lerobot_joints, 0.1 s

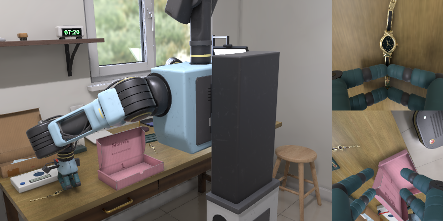R joints 70 61 -62 126 -97 92 91, 424 -181 241, 17 14 -97, -87 50 -8, 39, tips 19 -28 131, 19 27 131, -19 28 131, -19 -28 131. L joints 59 41 -80 75 -110 74 30, 521 248 2, 0 1 -100, 100 -10 0, 0, tips 19 6 108, 19 -7 108, -19 -7 108, -19 7 108. Torso joints 689. Base. Camera -535 673 584, 72 -65 -25, -67 -74 -3
{"right_j1.pos": 70.0, "right_j2.pos": 60.5, "right_j3.pos": -62.5, "right_j4.pos": 125.9, "right_j5.pos": -97.2, "right_j6.pos": 91.7, "right_j7.pos": 91.4, "right_grip.pos": 35, "right_thumb_x.pos": 18.7, "right_thumb_y.pos": -28.1, "right_thumb_z.pos": 131.2, "right_index_x.pos": 18.6, "right_index_y.pos": 27.3, "right_index_z.pos": 130.7, "right_middle_x.pos": -18.6, "right_middle_y.pos": 27.8, "right_middle_z.pos": 130.8, "right_ring_x.pos": -18.6, "right_ring_y.pos": -27.7, "right_ring_z.pos": 131.0, "left_j1.pos": 59.1, "left_j2.pos": 40.5, "left_j3.pos": -79.9, "left_j4.pos": 75.1, "left_j5.pos": -110.4, "left_j6.pos": 74.4, "left_j7.pos": 29.8, "left_grip.pos": 0, "left_thumb_x.pos": 18.6, "left_thumb_y.pos": 6.0, "left_thumb_z.pos": 108.1, "left_index_x.pos": 18.6, "left_index_y.pos": -7.4, "left_index_z.pos": 108.0, "left_middle_x.pos": -18.6, "left_middle_y.pos": -6.9, "left_middle_z.pos": 108.1, "left_ring_x.pos": -18.6, "left_ring_y.pos": 6.7, "left_ring_z.pos": 108.2, "t1.pos": 689.1, "forward.pos": 0.0, "left.pos": 0.0, "turn_left.pos": 0.0}

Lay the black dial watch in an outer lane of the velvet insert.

{"right_j1.pos": 70.0, "right_j2.pos": 60.5, "right_j3.pos": -62.5, "right_j4.pos": 125.9, "right_j5.pos": -97.2, "right_j6.pos": 91.7, "right_j7.pos": 91.4, "right_grip.pos": 36, "right_thumb_x.pos": 18.7, "right_thumb_y.pos": -27.6, "right_thumb_z.pos": 131.2, "right_index_x.pos": 18.6, "right_index_y.pos": 27.7, "right_index_z.pos": 130.8, "right_middle_x.pos": -18.6, "right_middle_y.pos": 28.2, "right_middle_z.pos": 130.8, "right_ring_x.pos": -18.6, "right_ring_y.pos": -27.5, "right_ring_z.pos": 131.3, "left_j1.pos": 60.7, "left_j2.pos": 42.7, "left_j3.pos": -79.0, "left_j4.pos": 78.0, "left_j5.pos": -109.3, "left_j6.pos": 76.8, "left_j7.pos": 30.0, "left_grip.pos": 0, "left_thumb_x.pos": 18.6, "left_thumb_y.pos": 3.5, "left_thumb_z.pos": 106.6, "left_index_x.pos": 18.6, "left_index_y.pos": -2.9, "left_index_z.pos": 105.5, "left_middle_x.pos": -18.6, "left_middle_y.pos": -2.9, "left_middle_z.pos": 105.1, "left_ring_x.pos": -18.6, "left_ring_y.pos": 2.2, "left_ring_z.pos": 105.2, "t1.pos": 689.2, "forward.pos": 0.0, "left.pos": 0.1, "turn_left.pos": 0.0}
